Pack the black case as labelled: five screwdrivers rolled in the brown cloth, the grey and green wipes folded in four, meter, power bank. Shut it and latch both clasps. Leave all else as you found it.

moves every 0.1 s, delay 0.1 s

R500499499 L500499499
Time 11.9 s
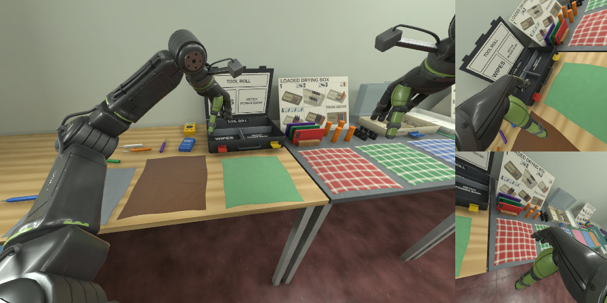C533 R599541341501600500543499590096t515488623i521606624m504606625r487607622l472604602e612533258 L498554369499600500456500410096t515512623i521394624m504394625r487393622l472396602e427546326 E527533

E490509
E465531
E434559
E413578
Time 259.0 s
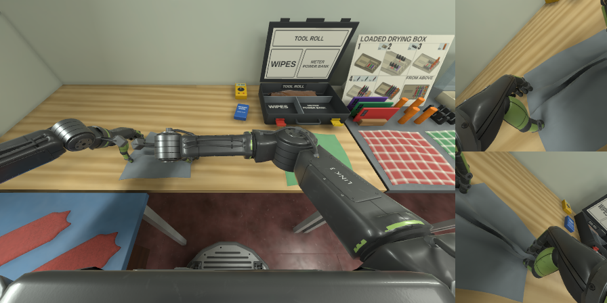C552 R469623337500600503510497599000t516531623i521545624m504543624r488547621l473586610e544576309 L417624344500600501483501401072t515497624i521410625m504409625r488410622l473409608e375558255 E500552

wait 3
Lt499501499
hold
hold
L501498499t499504499i500497500m500497500r500496500l500496499
L501496499t499504500
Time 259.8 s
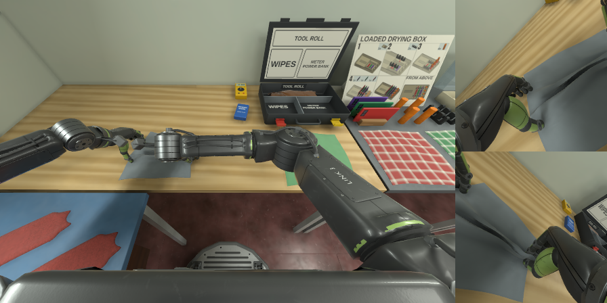C552 R469623337500600503510497599000t516531623i521545624m504543624r488547621l473586610e544576309 L417624343500600501483501401072t515497624i521410625m504409625r488410622l473409608e375558255 E500552

hold
L501497499t501501500
Lt501498500i500502500m500501500r500504500l500503501
Lt501490501i499507501m500503501
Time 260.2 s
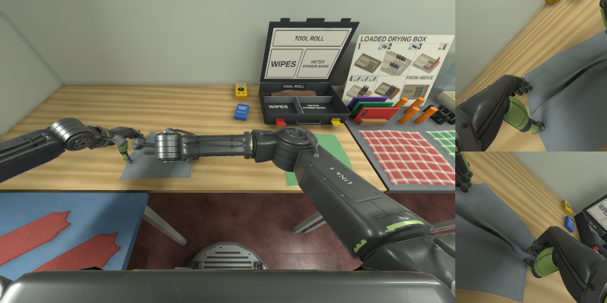C552 R469623337500600503510497599000t516531623i521545624m504543624r488547621l473586610e544576309 L417623343500600501483501401079t515501624i521407625m504407625r488406622l473405607e375558255 E500552

Lt500495500i500503500m500504500
Lt500488500i500507500m500504500
Lt500501500i500499500m499500500
Li500498500m500501500l500502501
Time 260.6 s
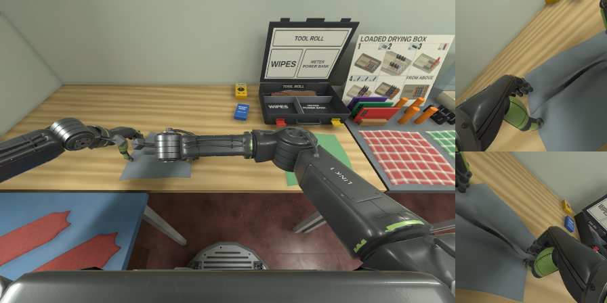C552 R469623337500600503510497599000t516531623i521545624m504543624r488547621l473586610e544576309 L417623343500600501483501401064t515491624i521414625m504411625r488410622l473408608e375558255 E500552

hold
L500500499m500501500l500501500
Ll500499500
L501499499
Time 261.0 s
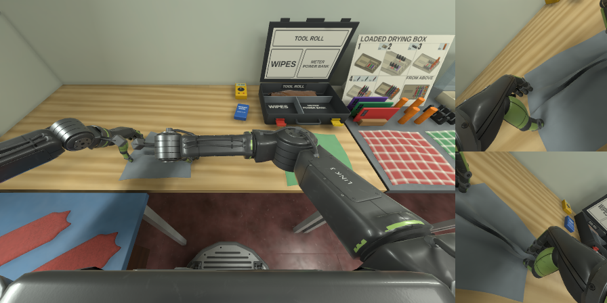C552 R469623337500600503510497599000t516531623i521545624m504543624r488547621l473586610e544576309 L417623343500600501483501401069t515495625i521411625m504411625r488410622l473410609e375558255 E500552

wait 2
L501500500
L501501500
L501502499
L501501499
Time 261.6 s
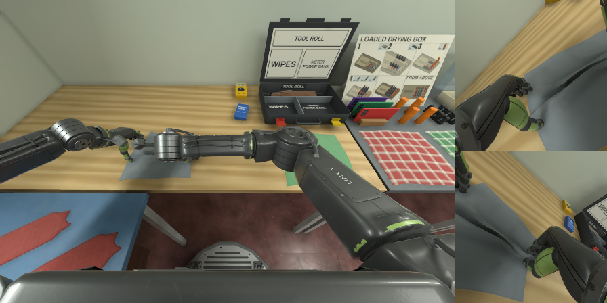C552 R469623337500600503510497599000t516531623i521545624m504543624r488547621l473586610e544576309 L417624343500600501483501401070t515495625i521411625m504411625r488410622l472408608e375558255 E500552

L501501499
Lt500497500i500506500m500505500r500504500l500506501
hold
Lt500496500i500506500m500505500r500504500l500506500
Li500505500m500505500r500504500l500504500
